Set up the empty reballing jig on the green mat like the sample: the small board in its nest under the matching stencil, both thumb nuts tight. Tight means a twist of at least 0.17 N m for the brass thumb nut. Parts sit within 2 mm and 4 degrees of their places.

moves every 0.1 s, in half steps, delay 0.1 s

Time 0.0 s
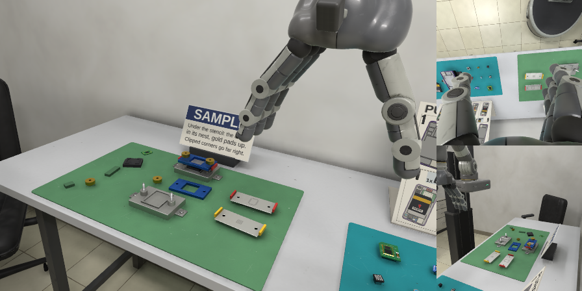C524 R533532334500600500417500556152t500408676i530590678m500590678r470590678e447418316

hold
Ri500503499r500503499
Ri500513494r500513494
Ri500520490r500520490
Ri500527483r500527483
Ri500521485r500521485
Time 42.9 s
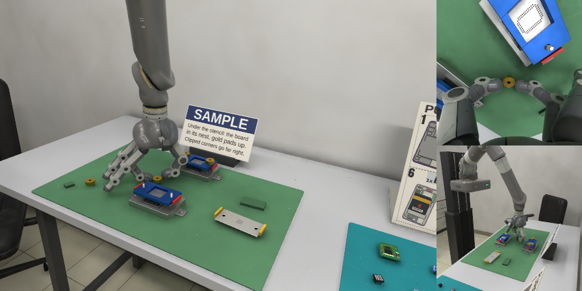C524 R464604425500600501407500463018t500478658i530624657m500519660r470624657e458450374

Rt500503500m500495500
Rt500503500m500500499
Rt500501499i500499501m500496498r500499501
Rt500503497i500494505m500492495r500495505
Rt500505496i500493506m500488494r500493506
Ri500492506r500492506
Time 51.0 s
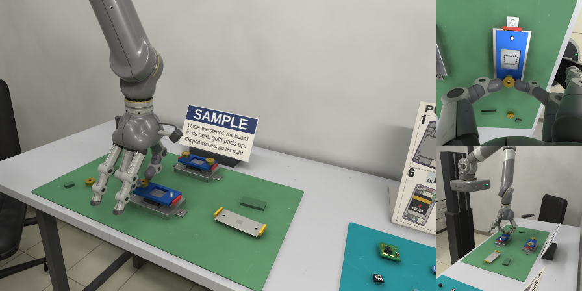C524 R460594404500600500466500406021t500475658i530615665m500520660r470615664e417436404

R500498500500388500500i500503498m500502500r500502499
R500498500500388500500t500501500i500506495r500506496
R500500500500388500500i500507494m500501500r500507495
R503500501501388502500i500506495r500506496
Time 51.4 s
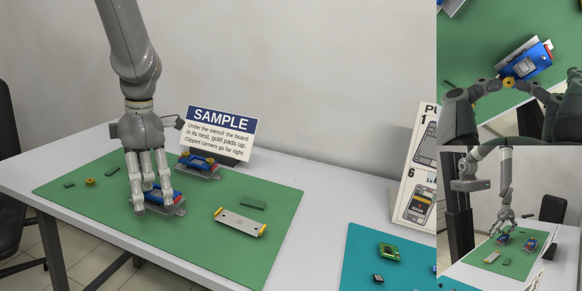C524 R460594403500600500560499420023t500475658i530619662m500522660r470619661e428432394

R501500502501388502500i500504497
R501500502500388500500r500501499
R500500500500388500500i500501499r500501499
R498500501500388500500r500503497
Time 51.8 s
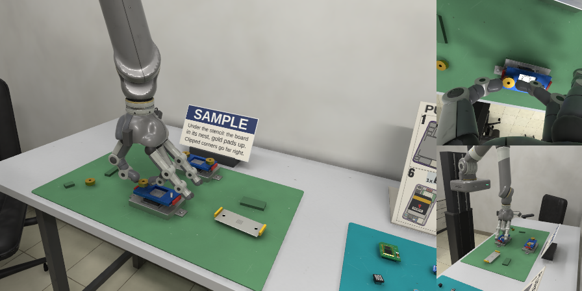C524 R461594404500600500600500495023t500476658i530624657m500522660r470622659e435431388

R500500500498388501500
R500500500498388501500
R498500501500390500500
R498500501500390500500
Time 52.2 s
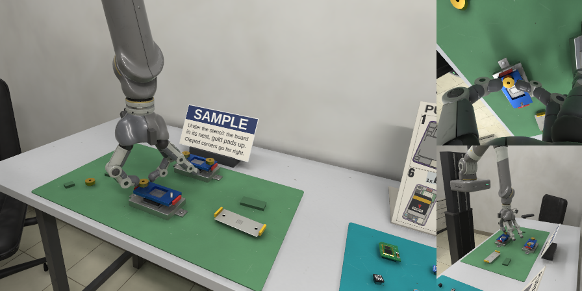C524 R461594404500600500575500566023t500476658i530624657m500522660r470622659e438431384

R500498500500388500500
R500500500500388500500
R499500498500388500500
R499500498498388501500
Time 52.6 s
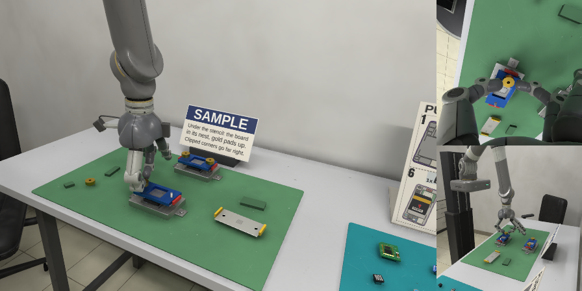C524 R460594404501600500486500599023t500476658i530624657m500522660r470622659e444431378

R499500498498388501500
R500500500500390500500
R499500498500390500500
R499500498500388500500
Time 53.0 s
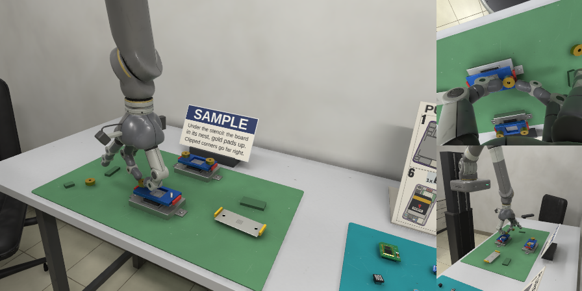C524 R460594404500600500415500552023t500476658i530624657m500522660r470622659e449432371

R500500500500388500500
R502500499500390500500
R502500499500394500500
R499500498501396502500e531518457
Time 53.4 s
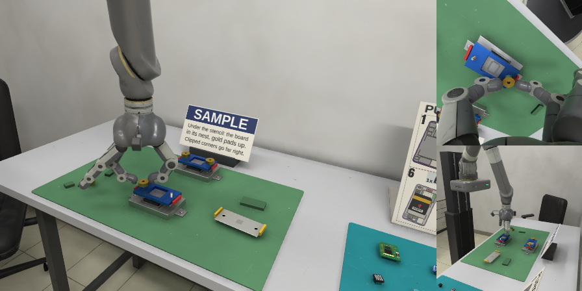C524 R460594404500600500402500479023t500476658i530624657m500522660r470622659e454434366

R499502498501396502500e543530439
R502500499500400500500e552542423
R503500501500406500500e544542431
R501500502500422500500e524526461
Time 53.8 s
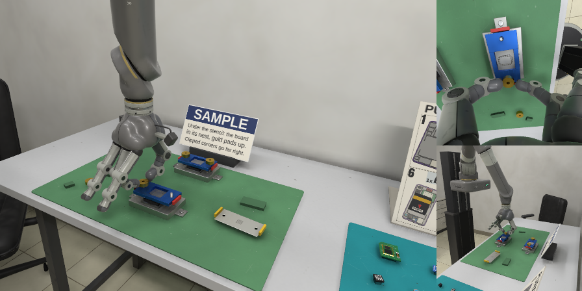C524 R460594403500600500448500415023t500476658i530624657m500522660r470622659e463440353

R498500501500460500500
R498500501500490500500
hold
hold
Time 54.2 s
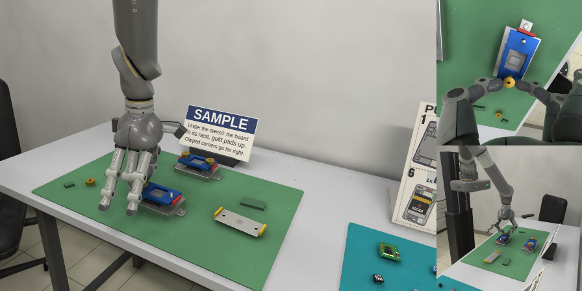C524 R460594404500600500482500402023t500476658i530624657m500522660r470622659e466444348

R500500500500504500500t500505500m500495500r500502498
R500500500500506500500
R500500500500508500500m500495500
R499500498500518500500t500500499m500498499
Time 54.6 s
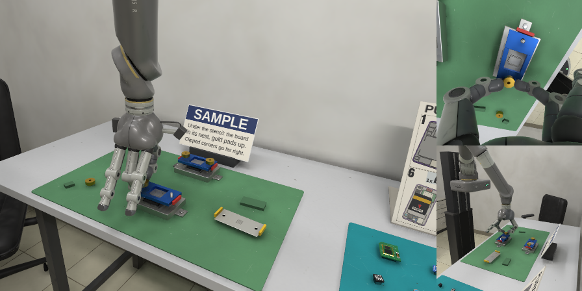C524 R460594404500600500479500402018t500478658i530624657m500519661r470621660e466443348

R499500498500548500500t500502498i500497503m500495497r500501499
R500502500500578500500i500495504r500499501
R500502500500592500500t500504498i500494505m500495498r500498501e485484525
R498502501500596500500i500493505r500498501e465466555
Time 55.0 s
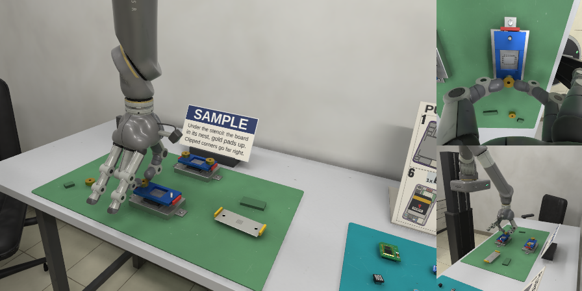C524 R460594403500600500439500421017t500478658i530621660m500518660r470620661e464441351

R498502501500598500500i500495504r500499501e448458580
R500500500500604500500i500495504r500494504
R500500500499606498500e467482544
R500500500500606500500i500496503r500497502
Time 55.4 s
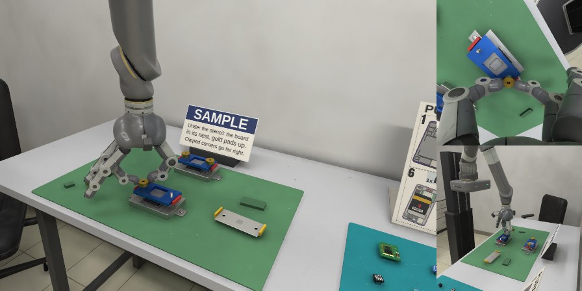C524 R460594404500600501401500488017t500478658i530615665m500518660r470615665e455434364

R500500500500606500500r500498501
R500500500498608501500
R500500500498606501500
R500500500500606500500
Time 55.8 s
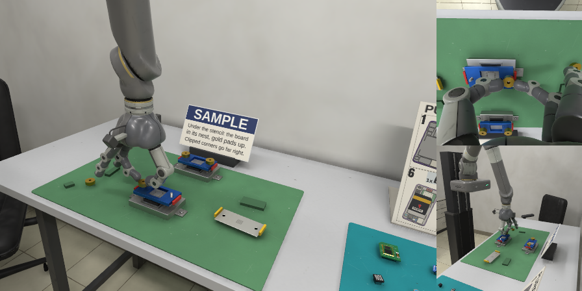C524 R460594404500600500424500565017t500478658i530612667m500518660r470611667e450433370

R500500500500606500500
R500500500500606500500
R500500500500606500500i500499501m500494498r500499501
R502500499500606500500t500505498i500497502r500497502
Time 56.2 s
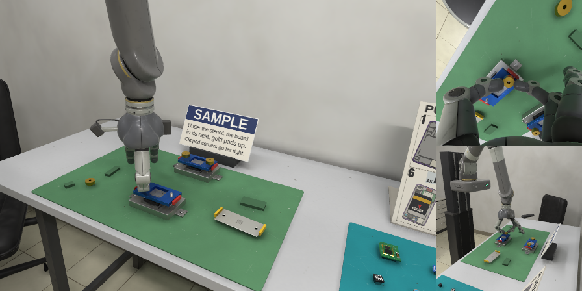C524 R460594404500600500497500600017t500478658i530612667m500518660r470611667e445431377

R502500499500606500500i500496503m500493497r500496503
R502500499499606498500t500506497i500496503m500492496r500495503
R502500499500606500500i500496502m500491496r500495503
R500500500500606500500t500507497m500490496r500495503
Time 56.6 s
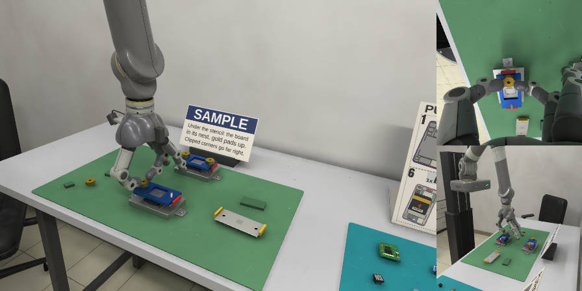C524 R460594404500600500572500569017t500478658i530608670m500518660r470607670e440431382

R500500500500580500500t500507496i500497502m500489495r500495503
R500500500500536500500t500508496i500494503r500494503
Rm500488495r500494503
hold
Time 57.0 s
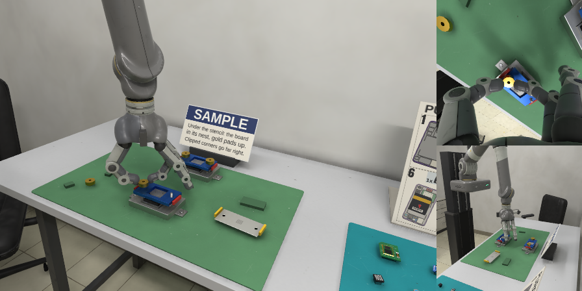C524 R461594404500600500596500528017t500478658i530602673m500518660r470600674e438431384

Ri500495502r500496502
Rt500504498i500498501m500494497r500499500
R500500500500496500500t500500499i500502499m500500499r500502499
R500500500500488500500t500498500m500502500
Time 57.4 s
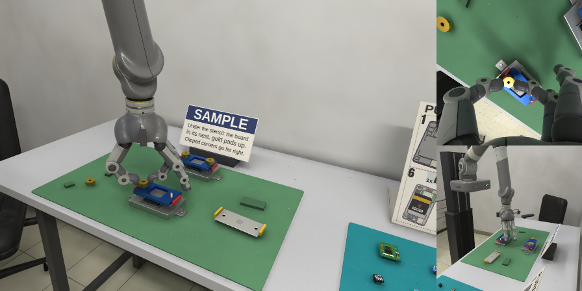C524 R461594404500600500596500530017t500478658i530598675m500518660r470597675e438431384

R500500500500478500500t500497500m500503500
R500500500500454500500t500498500i500504498m500503500r500504498
R500500500500422500500i500513492r500514492
R500500500500400500500i500518488r500516490
